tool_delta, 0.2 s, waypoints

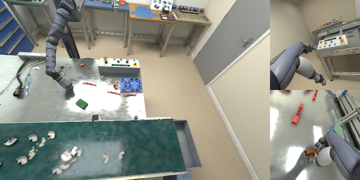R -520 996 638, 0 100 1, 93 0 -37, 10, tips 15 28 124, 15 64 126, 6 43 74, -10 40 66, -21 39 59. L -193 683 1690, -3 82 -58, -47 50 73, 96, tips 15 12 123, 21 -106 124, 4 -106 125, -13 -107 122, -28 -104 102. Base. Camera 1011, 11 83 55, 99 -13 0

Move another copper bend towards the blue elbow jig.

R500500500500500500497t500502499i500496499m500500500r499500500l500500500 L500500500i500500500m500500500 B500500500
